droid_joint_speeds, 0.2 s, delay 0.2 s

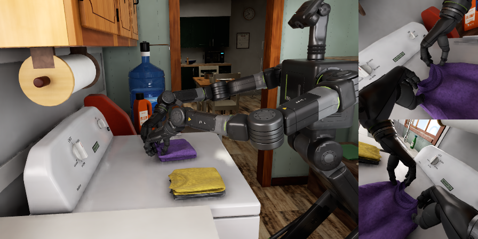R joints 73 21 -70 51 97 -51 -25, 652 -77 939, -4 24 -97, 71 69 14, 20, tips 15 29 124, 21 64 125, 4 64 125, -12 64 121, -27 67 109. L joints 74 23 -78 71 63 -44 30, 634 28 939, 5 -24 -97, -90 40 -14, 20, tips 15 -29 124, 21 -64 125, 4 -65 126, -12 -65 122, -27 -67 109. Torso joints 328. Base. Camera 593 1048 1353, -4 -96 -26, -100 5 -2

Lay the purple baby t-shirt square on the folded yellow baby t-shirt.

[0.00, -0.01, 0.07, -0.03, 0.01, 0.09, -0.13, 0.79, 0.000, 0.000, 0.000, 0.000, 0.000, 0.000, 0.000, 0.000, 0.000, 0.000, 0.000, 0.000, 0.000, 0.000, 0.000, 0.04, 0.02, 0.01, 0.01, -0.12, 0.04, 0.01, 0.79, 0.000, 0.000, 0.000, 0.000, 0.000, 0.000, 0.000, 0.000, 0.000, 0.000, 0.000, 0.000, 0.000, 0.000, 0.000, 0.000, 0.000, 0.000, 0.00]
